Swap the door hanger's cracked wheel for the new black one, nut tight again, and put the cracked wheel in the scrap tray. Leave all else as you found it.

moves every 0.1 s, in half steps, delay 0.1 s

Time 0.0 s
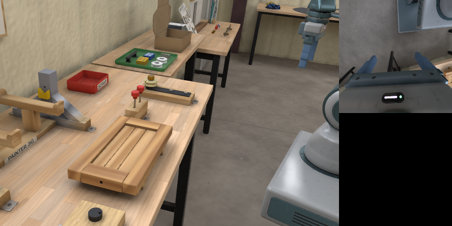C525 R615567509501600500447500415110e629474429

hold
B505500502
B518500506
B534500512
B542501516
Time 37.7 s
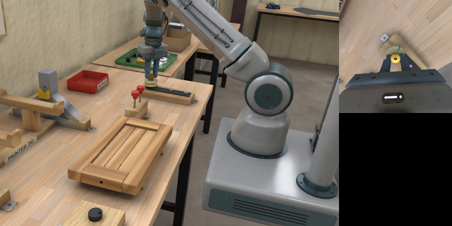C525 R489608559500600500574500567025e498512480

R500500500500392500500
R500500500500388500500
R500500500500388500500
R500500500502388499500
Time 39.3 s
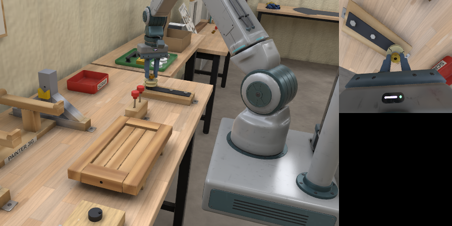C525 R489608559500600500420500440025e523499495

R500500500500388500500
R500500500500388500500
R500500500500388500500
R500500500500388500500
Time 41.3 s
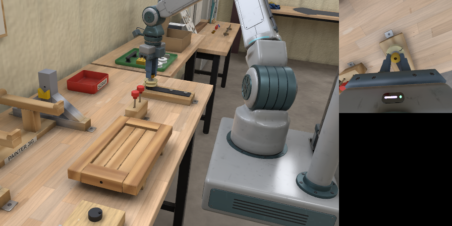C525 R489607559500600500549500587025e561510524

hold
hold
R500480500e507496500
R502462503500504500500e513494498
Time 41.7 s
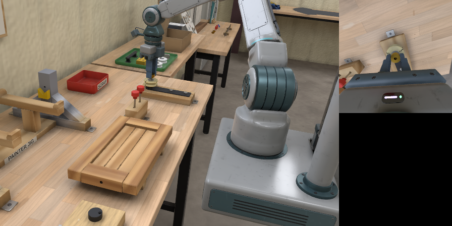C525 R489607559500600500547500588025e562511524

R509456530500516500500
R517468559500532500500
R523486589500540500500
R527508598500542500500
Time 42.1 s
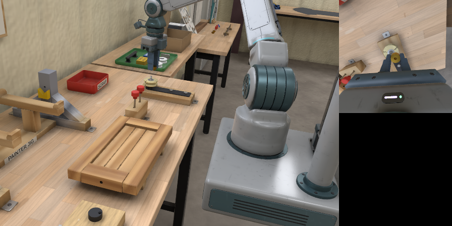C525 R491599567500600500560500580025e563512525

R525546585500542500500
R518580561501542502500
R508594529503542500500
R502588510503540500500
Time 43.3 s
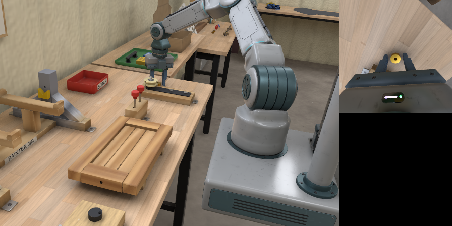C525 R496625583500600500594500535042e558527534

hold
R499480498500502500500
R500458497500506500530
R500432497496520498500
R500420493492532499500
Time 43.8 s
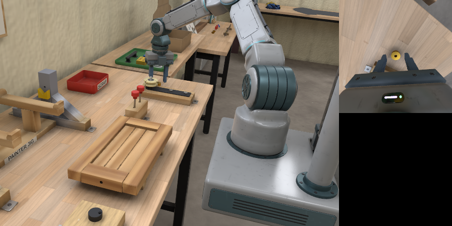C525 R496618583501600499596500529072e558523532

R492416474489538498500
R487422450489540498500
R478450423489540498500
R472484405488540501500
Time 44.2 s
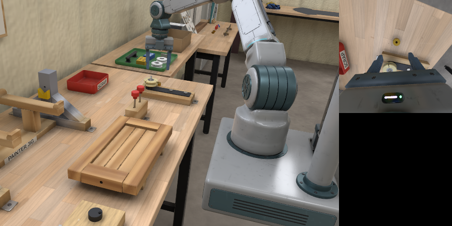C525 R494603574500600491600500501072e557514526

R475516408487540502500
R480532426487540502500
R487544458490540502500e502508506
R491546484490538502500
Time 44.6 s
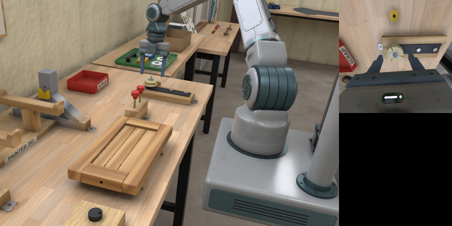C525 R489609558495598483595500470072e557510523

R499538498492526503500
R498526501497514502500
R499514498
hold
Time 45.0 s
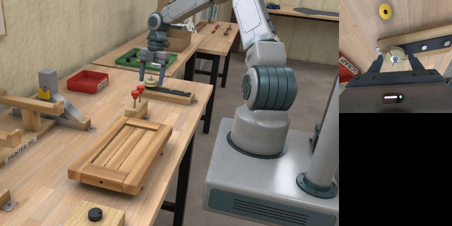C525 R489614558492598481592500461072e557513525

hold
R501500502500500500460
R500500500500500500460
R500500500500500500460
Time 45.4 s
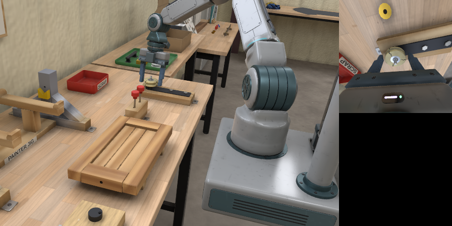C525 R489614558492598481592500461055e557513525

R500500500500500500490
R500500500500500500490
R500500500500500500490
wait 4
R500482500
R500460500
R500436500500506500500
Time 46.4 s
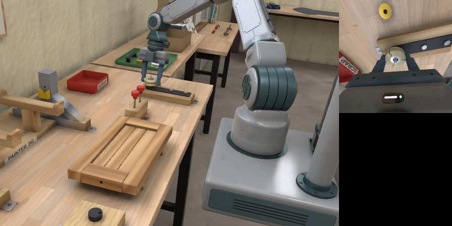C525 R489609558492598481592500461055e558511524

R493426500500514500500
R465434505500534500500
R431456509500554500500
R404486513500566500500
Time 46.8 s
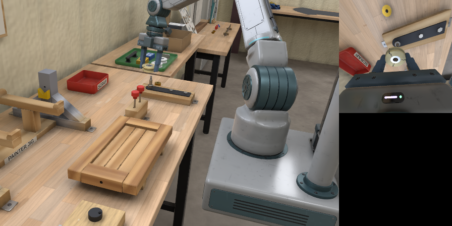C525 R482598560488598483581500441055e554507520

R395506515500568500500
R394516516501566502500
R395518517501566502500
R397520516501566502500
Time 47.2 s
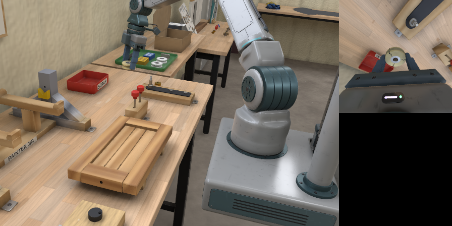C525 R458601563481598491540500408055e538512519

R397520516501568502500
R397520516501568502500
R399518517501568502500
R411516516501566502500
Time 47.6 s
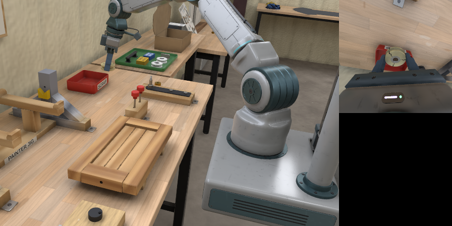C525 R438605566480598501493500400055e520521516

R427514514501564502500
R445510512500556500500
R457508508500544500500
R475504506501526502500
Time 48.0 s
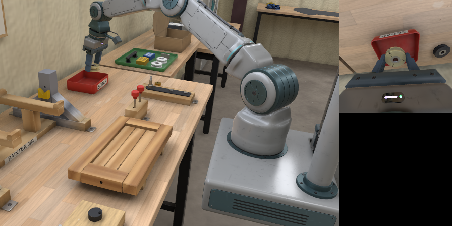C525 R427607568481598508460500408055e508531512

hold
hold
hold
R500518497
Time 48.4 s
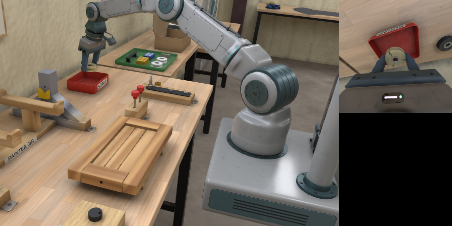C525 R426607568481598509456500410055e507532511

R502536496
R503556498
R502562499
R502556499
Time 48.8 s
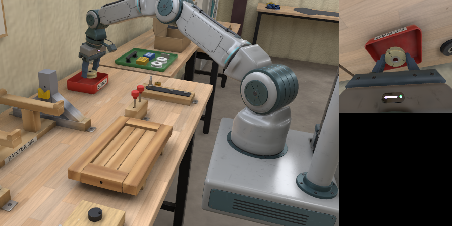C525 R427619568481598509456500410055e506535512

R502542499
R500524500
R500514500500500500514
R500508500
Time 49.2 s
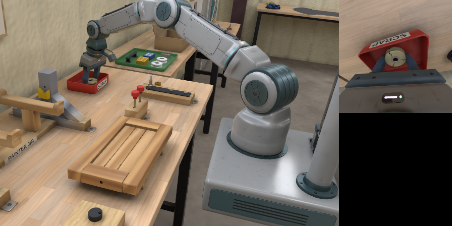C525 R427624568481598509456500410069e506538513

hold
R500500500
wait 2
R499478498
R499456498
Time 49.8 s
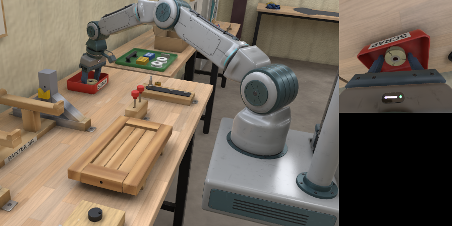C525 R427623568481598509456500410069e506538513

R497430495500498500500e512472496
R491422484500490500514
R475430457500470500500
R454452424499448498500
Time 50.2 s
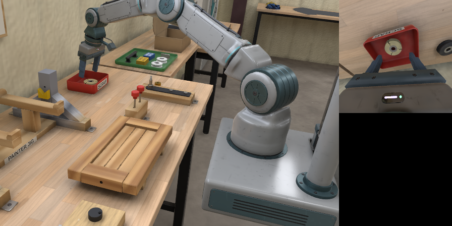C525 R423607562480598506469500405083e507531511

R442476404499436498500
R437490400500434500500
R439498399500434500500
R440502400500434500500
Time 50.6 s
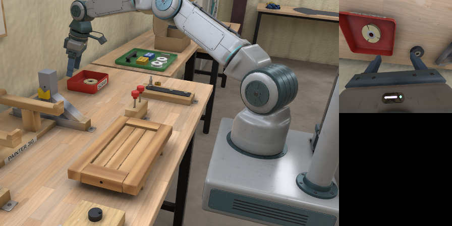C525 R412605544479598498510500401083e502532506

R446508413500434500500
R458510429500438500500
R472520449500452500500
R482526467500468500500
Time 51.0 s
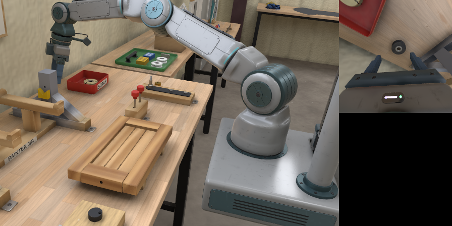C525 R403608528482598489552500415083e495539501

R491520484500484500500
hold
hold
hold
hold
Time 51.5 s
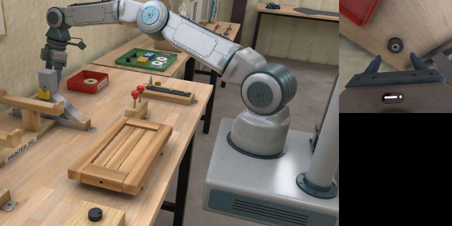C525 R402610527483598488556500417083e493542501

R500514500
R503528500
R503546500
R503552500
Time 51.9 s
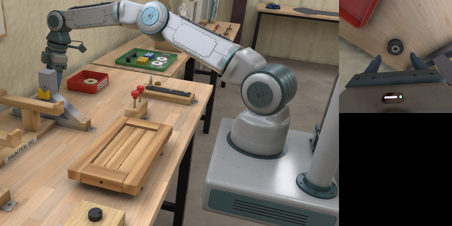C525 R402615527483598488556500417083e494543502

R502550499
R500538500
R501526502
R500518500
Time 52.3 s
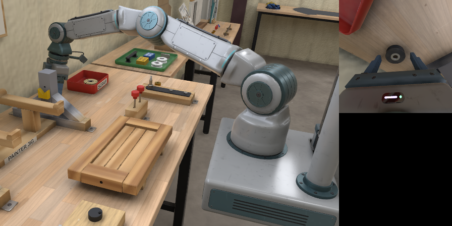C525 R403624527483598488556500417083e493546502

R500508500
hold
hold
R500498500500500500460
R500500500500500500460
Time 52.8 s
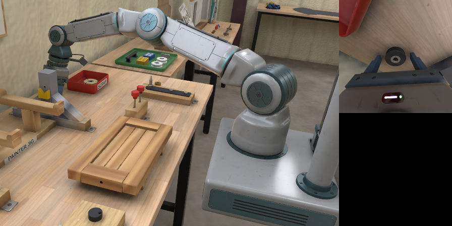C525 R403625527483598488556500417071e493547502

R500500500500500500460
R500500500500500500490
R500500500500500500490
R500500500500500500490
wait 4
R500480500
R500458500
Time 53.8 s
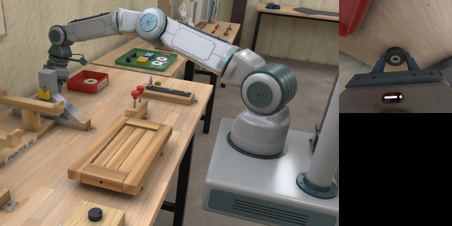C525 R403625527483598488556500417055e493546502

R500430500
R504416499500498500500
R521406505500494500500
R544412513500488500500
